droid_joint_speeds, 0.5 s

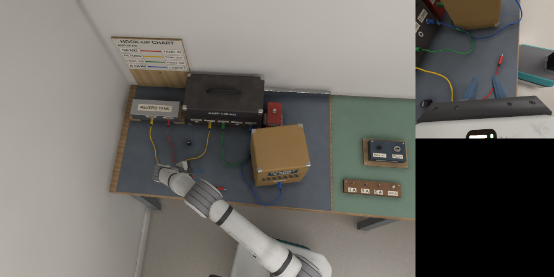R joints -67 65 78 149 -68 155, 374 454 76, 28 -56 -78, -92 -39 -5, 32. Torso joints 596. Base. Camera 40 177 1609, 31 18 -93, 26 -96 -10

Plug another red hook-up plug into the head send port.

[0.02, -0.01, 0.07, 0.21, -0.09, 0.17, 0.71, 0.000, 0.000, 0.000, 0.000]
